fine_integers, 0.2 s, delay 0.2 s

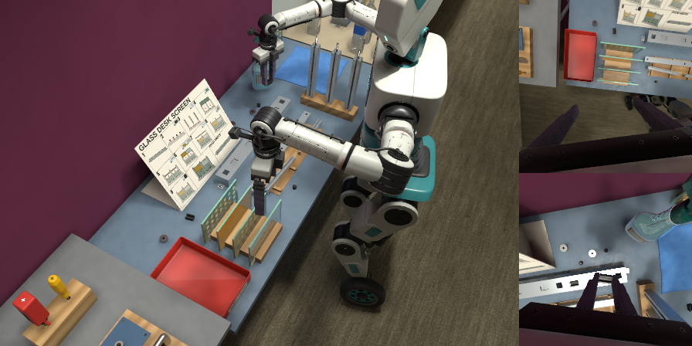R 541 -246 896, -1 0 -100, -55 -84 0, 29. L 373 473 1107, 0 0 -100, 0 -100 0, 128. Base. Camera 192 1218 2108, 16 -62 -77, -97 -25 -1
54081,-24576,89634,30101,-8925,-85,2948,37302,47342,110680,-31402,-10,-5,12800,0,0,0

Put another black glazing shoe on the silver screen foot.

55563,-14455,87976,30673,-6894,88,0,37325,47371,110657,-31417,-10,-2,12800,-5,-6,-2
